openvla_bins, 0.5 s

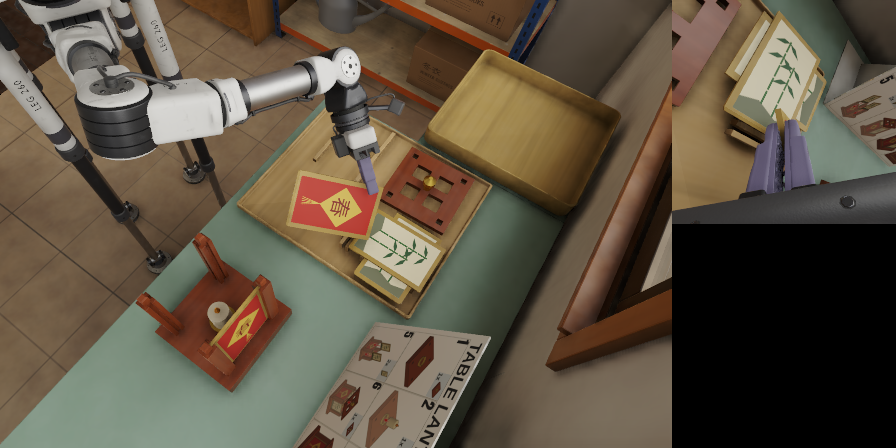R 67 -71 859, 30 88 38, 19 34 -92, 4. Base. Camera 875, 4 -45 -89

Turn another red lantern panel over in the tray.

132 123 120 181 99 86 0 128 128 128
